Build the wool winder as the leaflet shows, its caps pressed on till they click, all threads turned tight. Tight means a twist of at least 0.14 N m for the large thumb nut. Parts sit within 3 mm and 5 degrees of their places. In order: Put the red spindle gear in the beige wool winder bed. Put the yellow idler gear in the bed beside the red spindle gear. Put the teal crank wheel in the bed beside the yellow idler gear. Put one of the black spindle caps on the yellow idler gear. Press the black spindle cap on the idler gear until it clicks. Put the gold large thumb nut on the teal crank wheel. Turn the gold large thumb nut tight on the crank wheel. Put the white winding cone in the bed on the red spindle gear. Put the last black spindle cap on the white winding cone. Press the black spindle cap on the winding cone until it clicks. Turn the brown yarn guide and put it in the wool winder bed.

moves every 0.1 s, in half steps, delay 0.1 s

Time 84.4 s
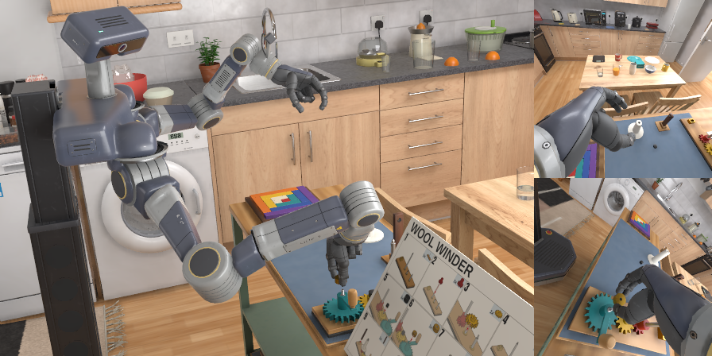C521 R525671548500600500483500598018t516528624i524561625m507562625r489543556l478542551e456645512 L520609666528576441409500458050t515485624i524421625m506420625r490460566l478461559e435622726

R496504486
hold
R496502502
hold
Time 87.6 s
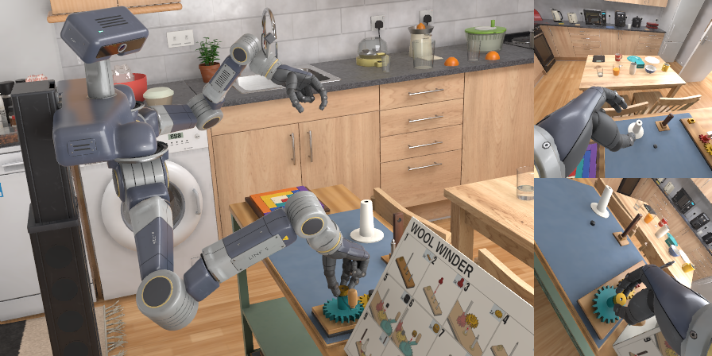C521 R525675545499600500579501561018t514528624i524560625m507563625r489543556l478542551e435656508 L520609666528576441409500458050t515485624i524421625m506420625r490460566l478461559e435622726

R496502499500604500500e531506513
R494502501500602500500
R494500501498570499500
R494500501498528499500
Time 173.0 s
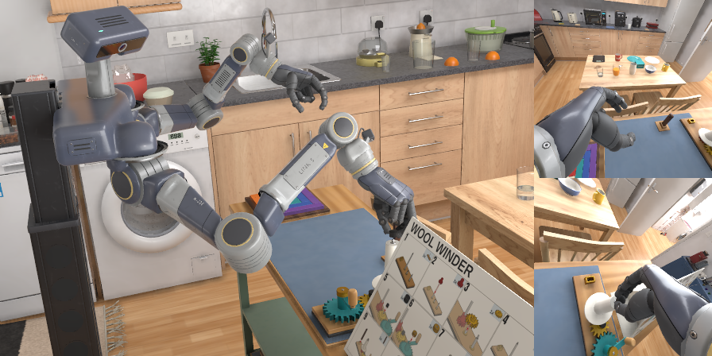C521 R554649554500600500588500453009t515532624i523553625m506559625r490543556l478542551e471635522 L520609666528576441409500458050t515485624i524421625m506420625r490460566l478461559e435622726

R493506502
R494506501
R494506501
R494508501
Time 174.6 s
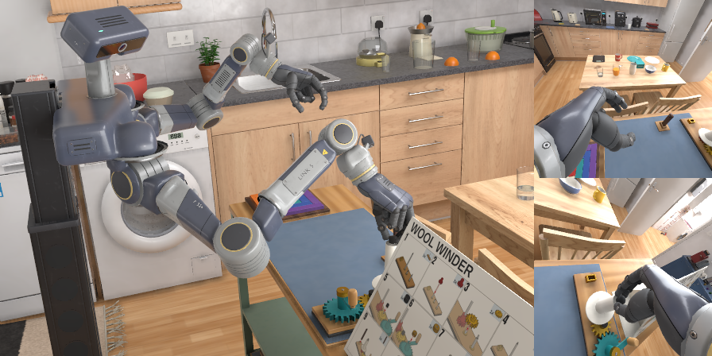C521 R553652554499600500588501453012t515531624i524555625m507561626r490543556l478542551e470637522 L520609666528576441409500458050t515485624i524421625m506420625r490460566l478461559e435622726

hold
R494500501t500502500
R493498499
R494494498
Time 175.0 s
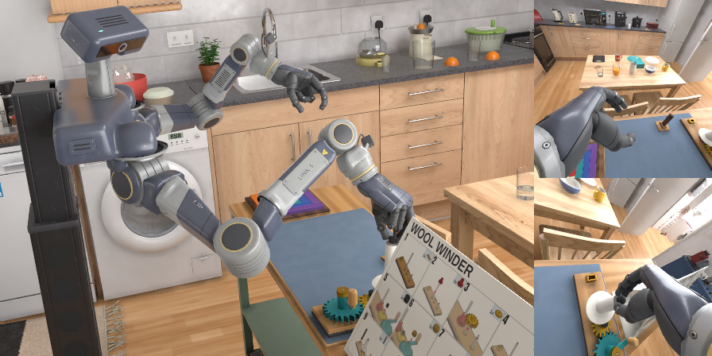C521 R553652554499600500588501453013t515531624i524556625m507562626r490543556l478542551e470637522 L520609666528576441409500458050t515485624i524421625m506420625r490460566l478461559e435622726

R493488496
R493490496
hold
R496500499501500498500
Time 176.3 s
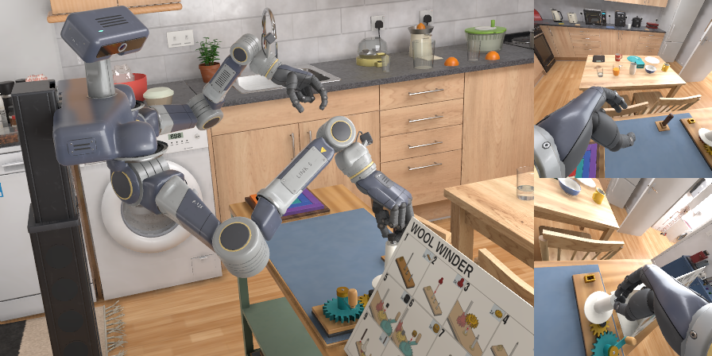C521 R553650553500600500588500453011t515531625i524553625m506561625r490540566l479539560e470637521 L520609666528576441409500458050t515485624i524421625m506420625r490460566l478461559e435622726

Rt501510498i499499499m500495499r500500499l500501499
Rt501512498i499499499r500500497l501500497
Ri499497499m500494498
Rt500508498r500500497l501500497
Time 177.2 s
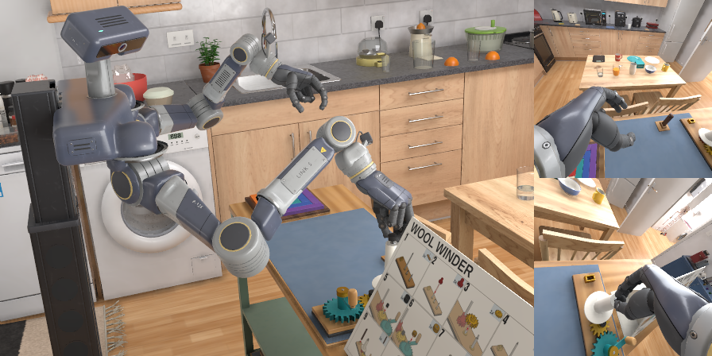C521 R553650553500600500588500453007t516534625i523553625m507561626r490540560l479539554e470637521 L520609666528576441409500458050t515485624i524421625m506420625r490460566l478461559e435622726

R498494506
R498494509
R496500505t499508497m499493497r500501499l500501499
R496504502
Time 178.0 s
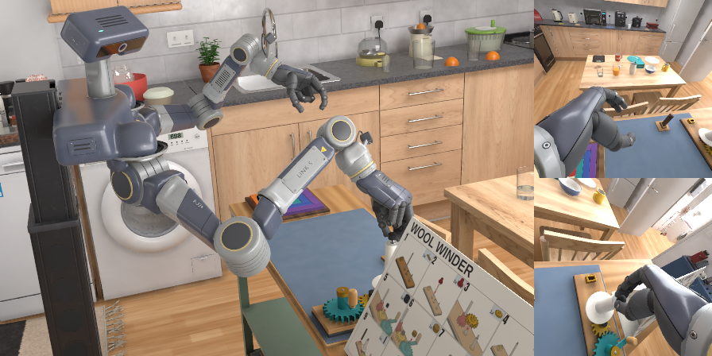C521 R553650554500600500588500453007t515535624i523553625m506560626r490542557l478541551e470637522 L520609666528576441409500458050t515485624i524421625m506420625r490460566l478461559e435622726

R496508502
R494508501t499508498i500498499r500501499
R494506501
R496504502t499509498m500492497
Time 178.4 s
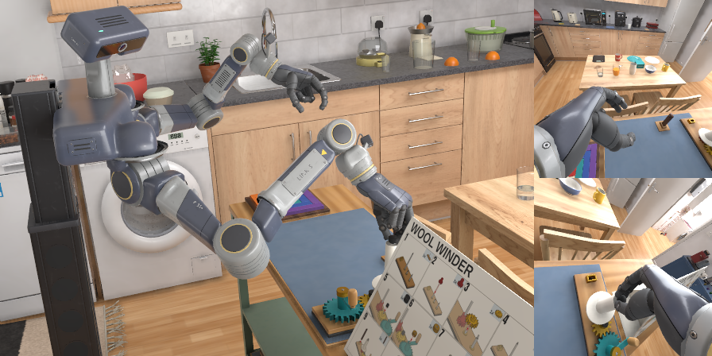C521 R553652554500600501588500453007t515535624i523552625m506560626r490543556l478542551e470638522 L520609666528576441409500458050t515485624i524421625m506420625r490460566l478461559e435622726

hold
Rt499509497
hold
Rm500492496
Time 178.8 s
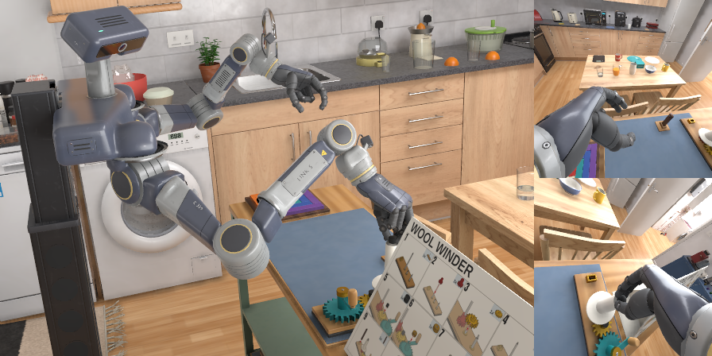C521 R553652554500600500588500453006t515535624i523552625m506560626r490543556l478542551e470638522 L520609666528576441409500458050t515485624i524421625m506420625r490460566l478461559e435622726

Rt500505499i500499500m500496498
Rt500500501i500501500m500500501
Rt500499500i500502500m500501500
Rt500498500i500503500m500503500
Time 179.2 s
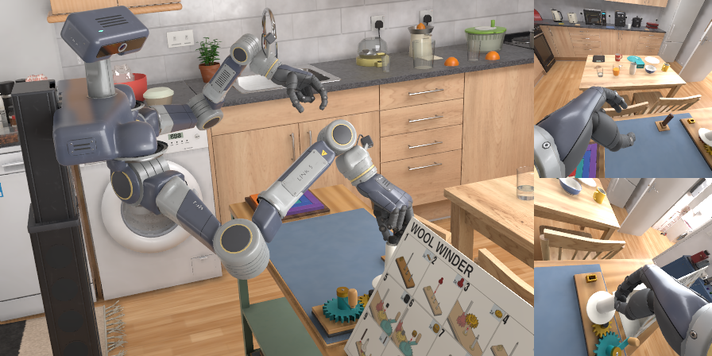C521 R553652554500600500588500453009t515533625i523553625m506561626r490543556l478542551e470638522 L520609666528576441409500458050t515485624i524421625m506420625r490460566l478461559e435622726

Rt500497499i500504500m500504499
Rt500492499i500511500m500508499r500499502l500499501
Rt500494500i500511501r500497503l500499503
Rm500503500r500498506l500499503
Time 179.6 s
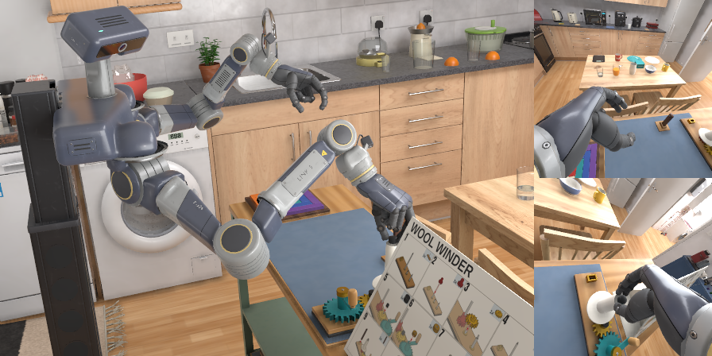C521 R553652554500600500588500453024t515527624i523563625m506569625r490541558l478541552e470638522 L520609666528576441409500458050t515485624i524421625m506420625r490460566l478461559e435622726

R494500501m500498500r500499504l501498506
Rl500500503
Rt500501500r500500502l500500503
Rr500500502l500500502
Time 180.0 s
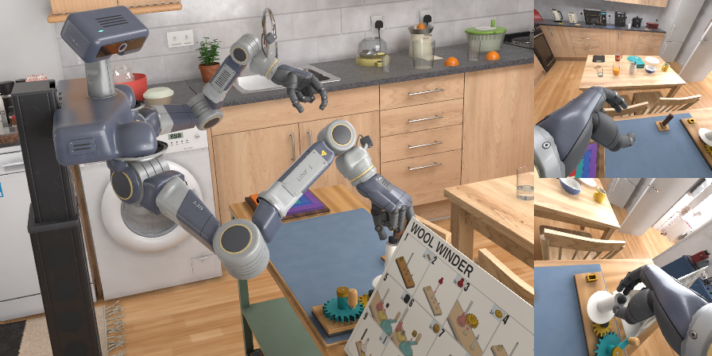C521 R553652554500600501588500453025t515526625i523566626m506567625r490540562l478540557e470638522 L520609666528576441409500458050t515485624i524421625m506420625r490460566l478461559e435622726

Rr500500502l501499503
Rr500500502
R496498499r500500502
R496496499r500500502
R494492498
R494490495
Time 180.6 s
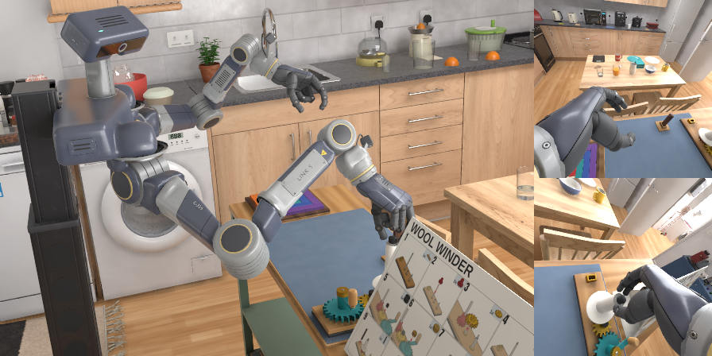C521 R553652554500600500588500453025t515527625i523566626m506567625r490540566l479539560e470638522 L520609666528576441409500458050t515485624i524421625m506420625r490460566l478461559e435622726

R494490495
R496494499500500500500
hold
hold
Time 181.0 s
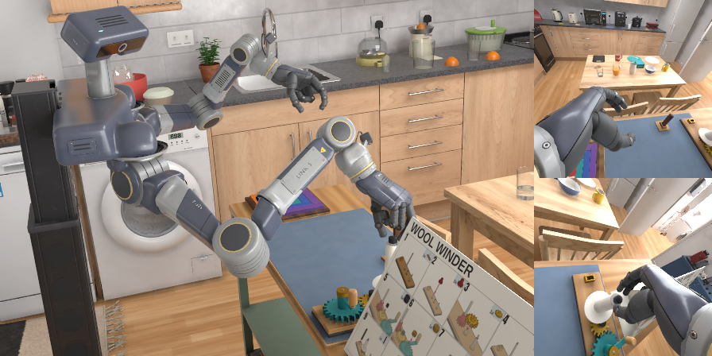C521 R553650553500600500588500453025t515527625i523566626m506567625r490540566l479539560e470637521 L520609666528576441409500458050t515485624i524421625m506420625r490460566l478461559e435622726

hold
Rt500506500i500494500m500495500
hold
R494502501t500506500i500494500m500495500
Rt500505500i500494500m500495500
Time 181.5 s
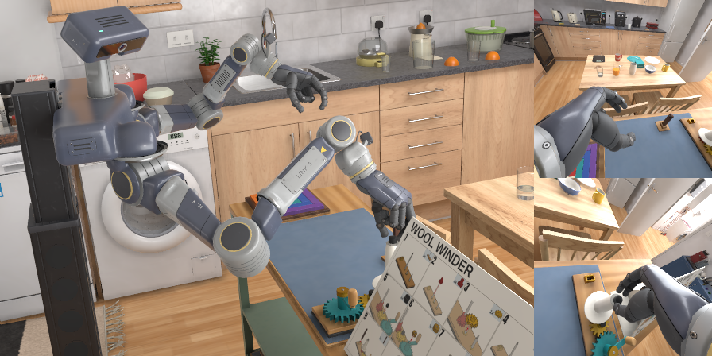C521 R553650553500600500588500453017t515531625i524562626m506563625r490540566l479539560e470637521 L520609666528576441409500458050t515485624i524421625m506420625r490460566l478461559e435622726

Rt500505500i500494500m500495500
Rt500505500i500493500m500495500
Rt500502499i500497499m500499500
Rt501509497i499496498m500497498r500500499l500500499
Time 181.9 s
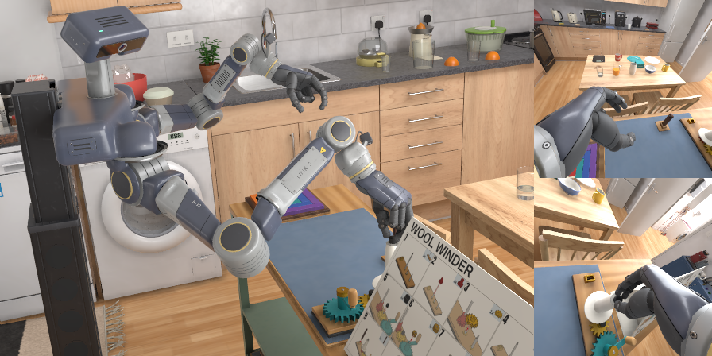C521 R553650553500600500588500453007t515535625i524556627m506558626r490540566l479539560e470637521 L520608666528576441409500458050t515485624i524421625m506420625r490460566l478461559e435622726

Rr500500498l500500498
Rt501510497i499495498m500495498r500500497
Rt501509498i499495499l501500498
Rt501509497i499495499m500494498r500501498l501501498
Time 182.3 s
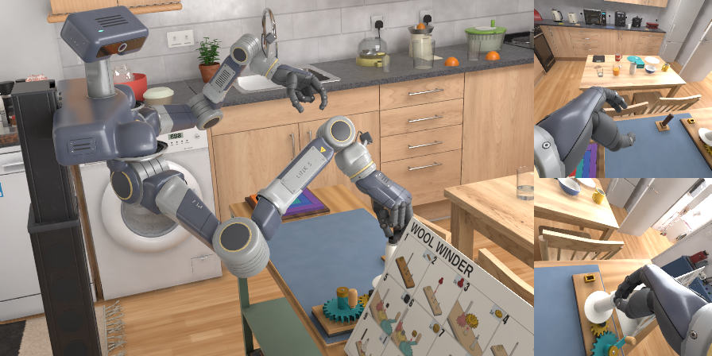C521 R553650553500600500588500453001t515540623i523553625m506558625r490540564l478539558e470637521 L520609666528576441409500458050t515485624i524421625m506420625r490460566l478461559e435622726

Rt501509497i499495498m500493497r500501498
R497508500t501510496i499494498r500501498l500501498
R497514500t501511496m499492497
R494520501t501513495r500501498l500500498
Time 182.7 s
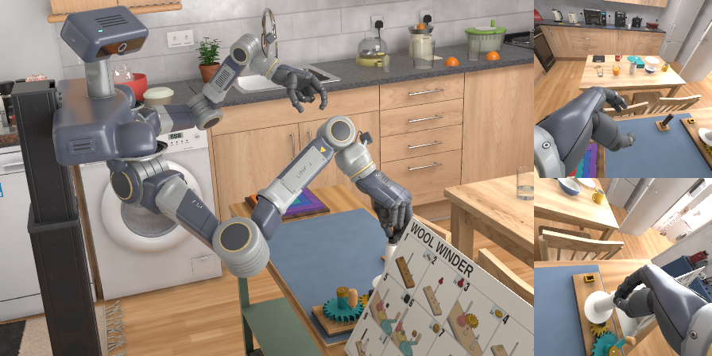C521 R553650553500600500588500453000t515540623i524552625m507558625r490541562l479540556e470637521 L520608666528576441409500458050t515485624i524421625m506420625r490460566l478461559e435622726

R496526499t502514495i498494497m499491496
R496530499
R496534499t502516494i498493497m500490496r500500499e519500521
hold
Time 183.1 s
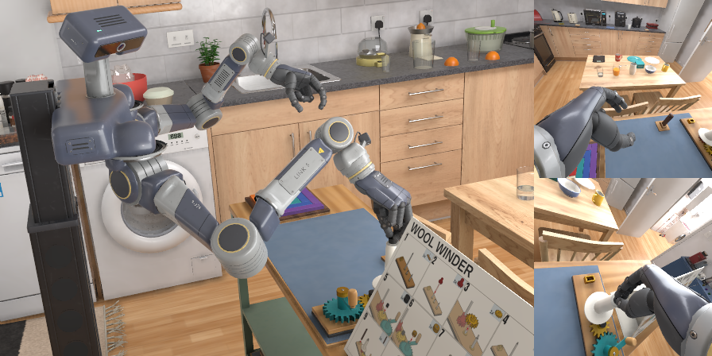C521 R553650553502600500588498453000t514541623i523552625m506558625r490542560l479540554e470638521 L519608666528576441409500458050t515485624i524421625m506420625r490460566l478461559e435622726

R496526499t503517493i498491496m500489495r500500499l500501499
R497516500t503518492m499488494r500501499
R497508500t503519492i497490496r500501498l500501499
R496502499t503521491m499487494l500500499
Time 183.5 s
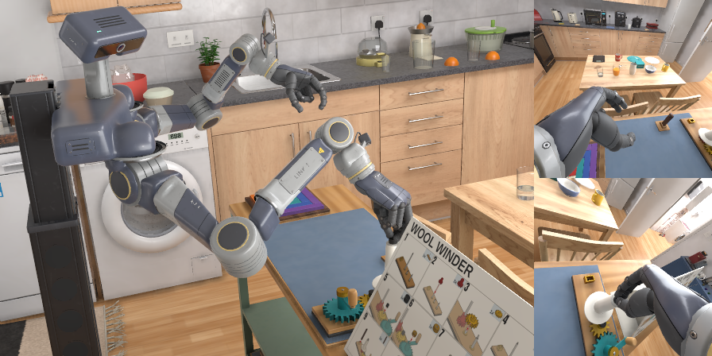C521 R553650553501600500588499453000t515541623i524552625m506558626r490542559l478541553e470637521 L520609666528576441409500458050t515485624i524421625m506420625r490460566l478461559e435622726

R496500499
R494500498t504523490i498489495m500486494l500500499
Rt504524489i498488495m500486493r499500499
hold
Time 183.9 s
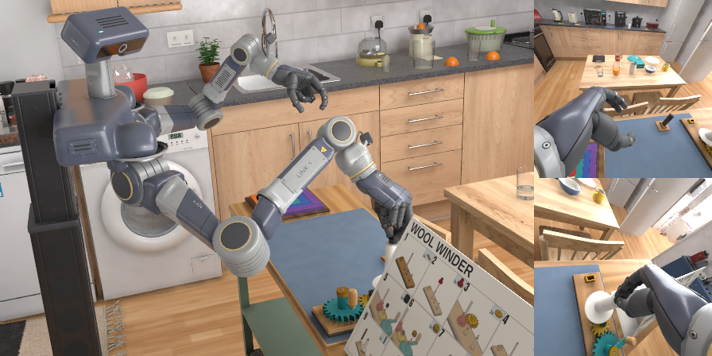C521 R553650554500600500588500453000t514541623i523552625m505558626r490542557l478541552e470637521 L520609666528576441409500458050t515485624i524421625m506420625r490460566l478461559e435622726

R496500499t504521490i497491495m500487493r500501499l500501499
Rt503518492i497494497m500489494l500500499
Rt502505497i499503500m500496497r500498502l501500501
Rt501490501i500512502m501505499r500499505l501499504
Rt501485501i501514501m501508499r500498505l501498507
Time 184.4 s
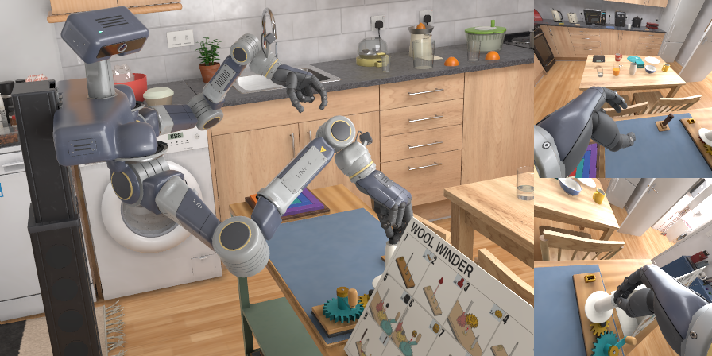C521 R553650554500600500588500453000t514542623i524551624m505559626r490542558l478541552e470637521 L520608666528576441409500458050t515485624i524421625m506420625r490460566l478461559e435622726

Rt501482502i500515501m501509500r500499504
Rt500490501i499508500m500505501r500500502
Rt500497500r500500502l500500502
Rr500500502
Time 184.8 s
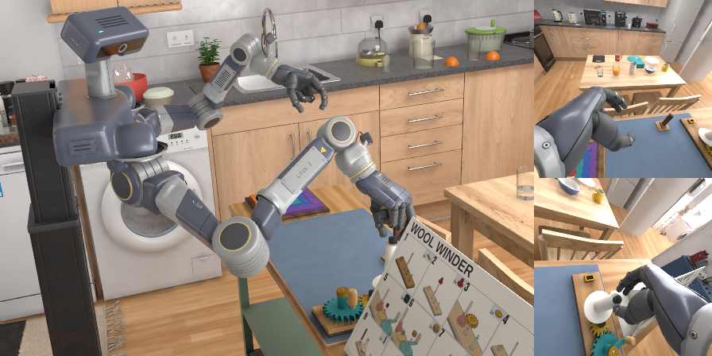C521 R553650553500600500588500453026t515526624i524566626m506567625r490541563l479539558e470637521 L520608666528576441409500458050t515485624i524421625m506420625r490460566l478461559e435622726

Rt500501500m500499500r500500502
Rr500500502
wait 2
R499490517500502500500t500492500i500508500m500509500
R502482538501506498500
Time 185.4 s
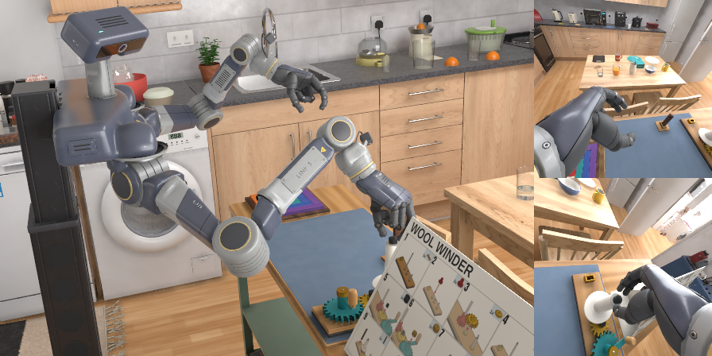C521 R553649554500600500588500452028t515525624i523569626m506569626r490541566l478540559e471636522 L520608666528576441409500458050t515485624i524421625m506420625r490460566l478461559e435622726

R508486563504518498500
R512496580504528498500
R512504583505534497500
R510508576504536495500e557476601
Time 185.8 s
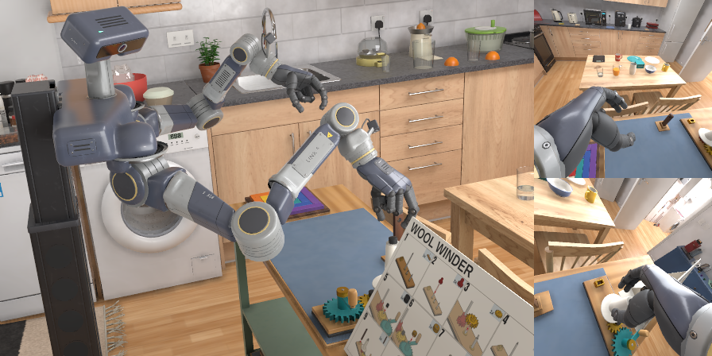C521 R556647568502600503579500439041t515519624i523575626m506576626r490541566l478540559e478633530 L520609666528576441409500458050t515485624i524421625m506420625r490460566l478461559e435622726

R507508570504536495500e548476599
R507508568504536495500e541478604
R507512568505536494500
R507512570505534494500
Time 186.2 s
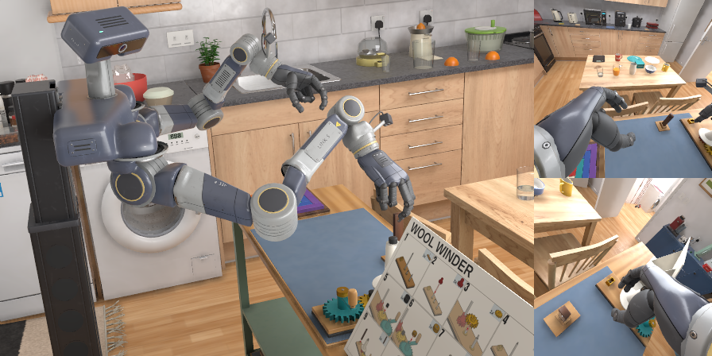C521 R559650585507600505556500417042t515519624i523575626m506576626r490541566l478540559e487630550 L520608666528576441409500458050t515485624i524421625m506420625r490460566l478461559e435622726

R506514578505532494500
R505512585504530493500
R500512578502522491500
R496508564502512491500
